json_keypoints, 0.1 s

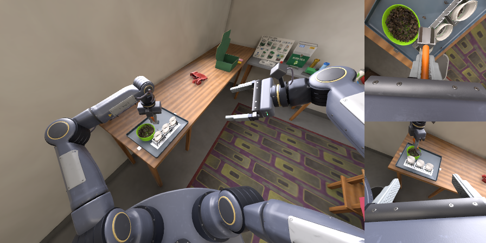R 347 -229 434, 53 61 -59, 84 -42 33, 110. L 523 84 201, 2 -2 -100, -9 -100 2, 13. Base. Camera 49 11 719, 64 -12 -76, -17 -98 2
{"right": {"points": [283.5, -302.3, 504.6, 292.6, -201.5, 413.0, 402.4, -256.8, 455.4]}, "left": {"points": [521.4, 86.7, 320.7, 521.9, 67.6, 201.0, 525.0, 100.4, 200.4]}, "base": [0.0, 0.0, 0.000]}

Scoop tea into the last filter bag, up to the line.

{"right": {"points": [283.7, -302.3, 504.6, 292.8, -201.5, 413.0, 402.6, -256.8, 455.3]}, "left": {"points": [511.2, 123.3, 320.3, 511.3, 111.4, 200.4, 516.5, 130.9, 200.2]}, "base": [0.1, -0.2, 0.000]}
